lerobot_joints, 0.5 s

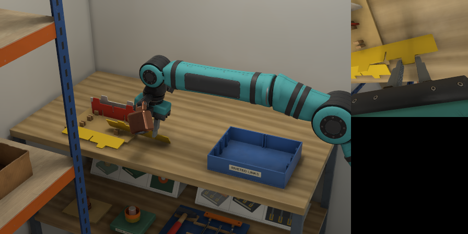R joints 1 36 55 0 80 -91, 1032 -19 59, 16 -1 -99, -99 0 -16, 28. Camera 313 1312 944, 37 -79 -48, -91 -42 -2
{"j1.pos": 1.1, "j2.pos": 35.7, "j3.pos": 54.8, "j4.pos": -0.4, "j5.pos": 80.2, "j6.pos": -91.1, "grip.pos": 26}

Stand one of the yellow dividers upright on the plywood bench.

{"j1.pos": 1.4, "j2.pos": 35.8, "j3.pos": 54.2, "j4.pos": -0.3, "j5.pos": 80.7, "j6.pos": -91.4, "grip.pos": 22}
